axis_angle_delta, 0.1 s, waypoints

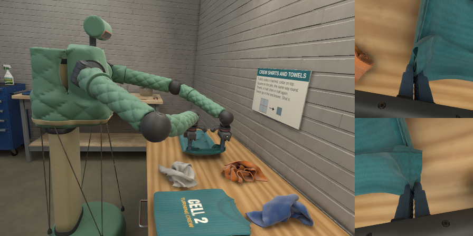R 670 -192 880, 0 7 -100, -4 -100 -7, 5. L 882 -197 881, 0 7 -100, 4 100 7, 4. Base. Camera 376 -1421 1387, 16 96 -24, 99 -15 7

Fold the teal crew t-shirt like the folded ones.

right position: 0.0 0.7 1.2; rotation: -0.37 -0.93 0.05 0.3; gripper: 0.0
left position: 0.1 0.6 1.2; rotation: -0.11 -0.28 0.95 0.4; gripper: 0.0
base: 0.0 0.0 0.0
